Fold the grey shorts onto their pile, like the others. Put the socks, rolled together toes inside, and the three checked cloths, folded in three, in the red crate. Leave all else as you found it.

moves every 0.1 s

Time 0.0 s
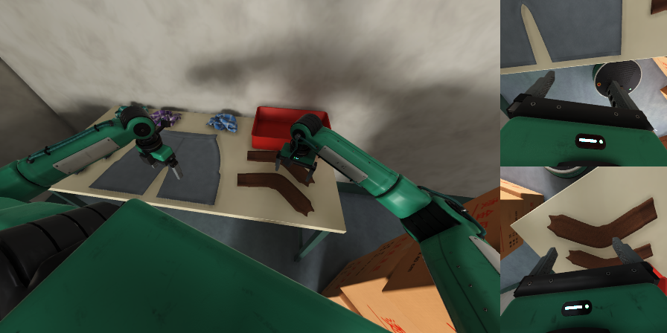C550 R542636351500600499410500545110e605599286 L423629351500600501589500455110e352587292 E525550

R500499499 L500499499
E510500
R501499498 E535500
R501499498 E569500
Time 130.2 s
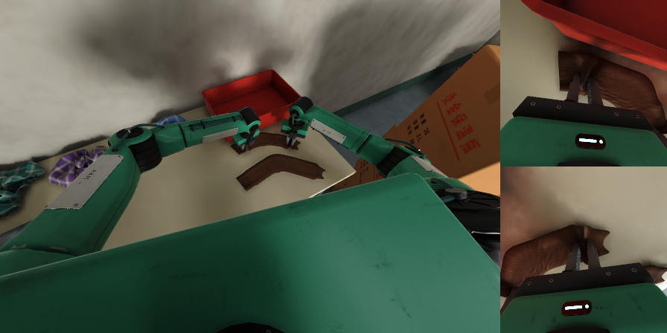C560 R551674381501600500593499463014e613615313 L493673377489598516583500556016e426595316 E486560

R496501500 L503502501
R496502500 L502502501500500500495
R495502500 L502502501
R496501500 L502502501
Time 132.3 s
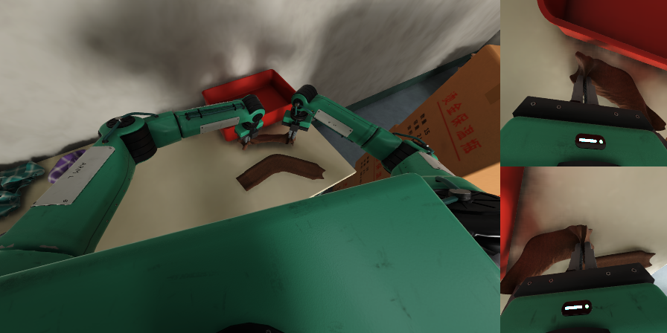C560 R550660379500600500593500463006e615611314 L496659375489598516583500556004e424588318 E486560

hold
L499499499
R499499499
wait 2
R499499499
R499499500 L499499499 B500501498
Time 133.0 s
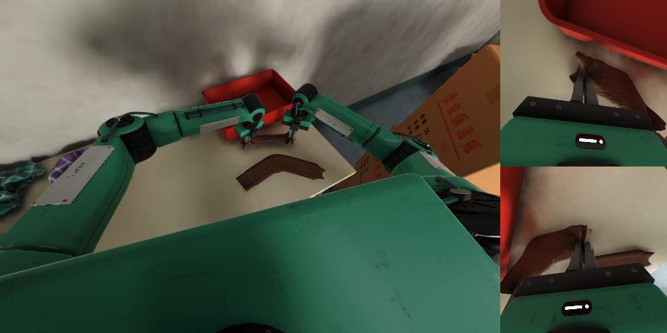C560 R550660379500600500593500463006e615611314 L496659375489598516583500556004e424588318 E486560

R498499502 L498499500500499500500 B499503496
R497499503500499500500 L497499501 B499505494
R496498504500498500500 L496499501500498500500 B499507492
R496498506500498500500 L496499502501498500500 B499509490
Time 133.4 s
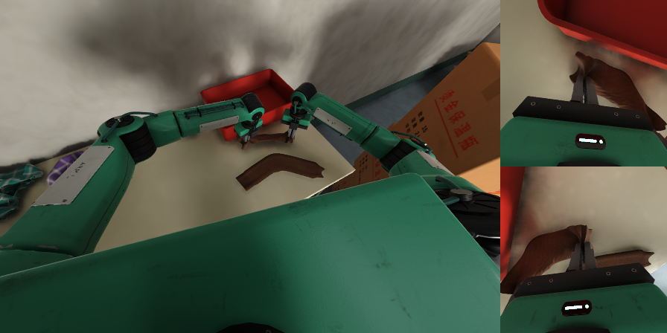C560 R549660381500600500594500465006e614611315 L495659376488598516582500557004e424588318 E486560

R495499508501497500500 L496499502501498500500 B498511488
R494499508501497500500 L495499503500497500500 B498513486
R494499509500497500500 L495499503500497500500 B497514485
R493499510500497499500 L495499503500497500500 B497514484
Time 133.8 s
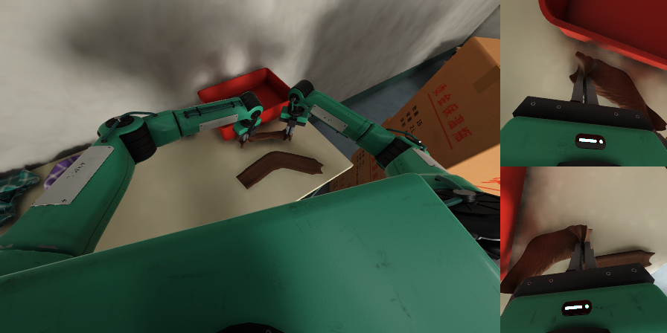C560 R547660385500600500595500469006e611611318 L493659378488598516580500560004e424588318 E486560

R493499510500497499500 L494499504500496500500 B497515483
R493498511501496500500 L494499504500496500500 B498515482
R493499511501496500500 L494499504500496500500 B498516482
R493499511500497500500 L493499504500496500500 B497516482
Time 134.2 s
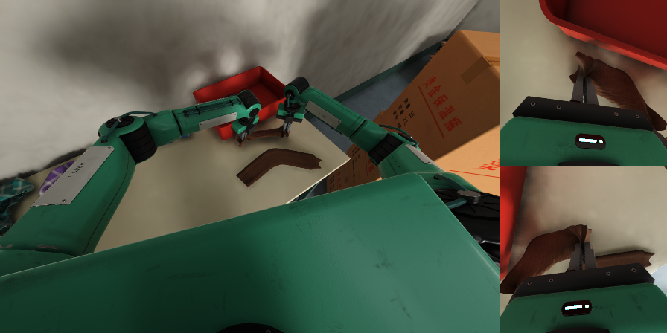C560 R544660390500600500596500474006e606610321 L491659380487598515576500565004e424588318 E486560

R492499510500497500500 L494499504500497500500 B497516482
R492498509500496500500 L494498503501497500500 B497514483
R493498509501496500500 L494498503501497500500 B498514484
R493499509501497500500 L494499503500497500500 B498513486
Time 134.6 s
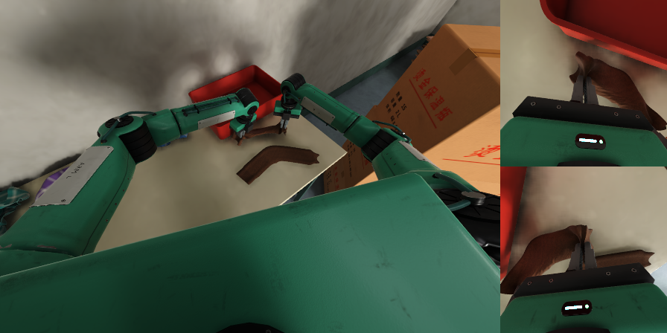C560 R541660395500600500598500479006e602610325 L489659382486598515573500569004e424588318 E486560

R494500507500498500500 L495500502500497500500 B498512487
R494499506500498500500 L495500501500498500500 B498510488
R496498504500498500500 L497499501500498500500 B499508490
R496498503 L497498501 B499506493
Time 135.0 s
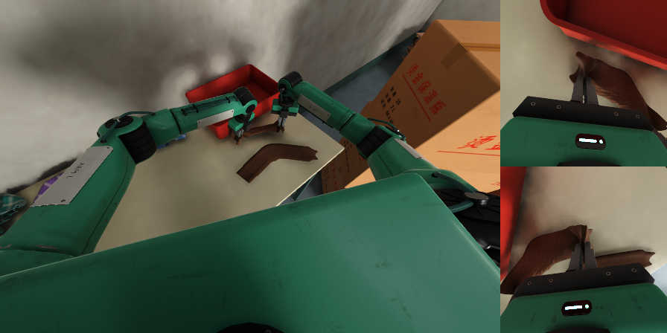C560 R539660398500600500598500482006e599609326 L487659383486598514571500571004e424588318 E486560

R497499502500499500500 L498499500500499500500 B499505495
R498499501 L498499500 B499503497
hold
hold
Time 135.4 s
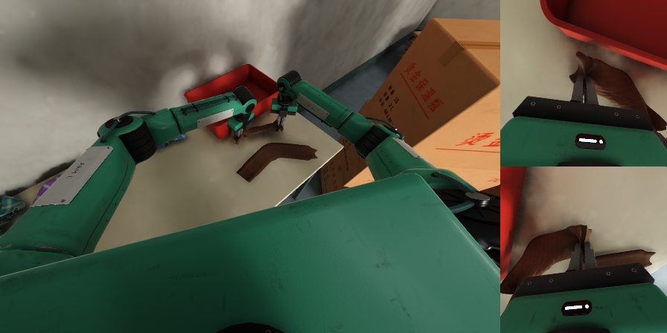C560 R539660399500600500599500483006e598609327 L487659384486598514569500572004e424588318 E486560

hold
hold
hold
hold
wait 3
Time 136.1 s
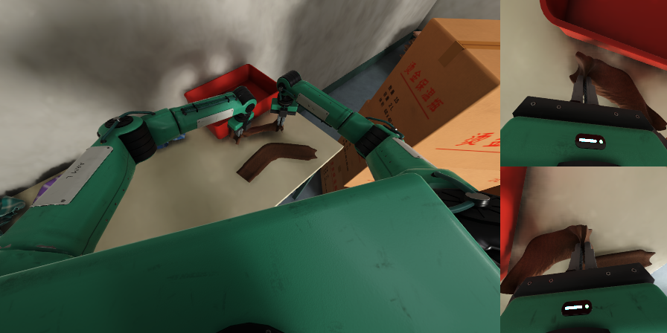C560 R538660399500600500599500483006e598609327 L487659384486598514570500572004e424588317 E486560

R503498498 L503498498
R508498498 L508498497
R516497496500499500500 L516497494499499499500
R522496495 L523497492
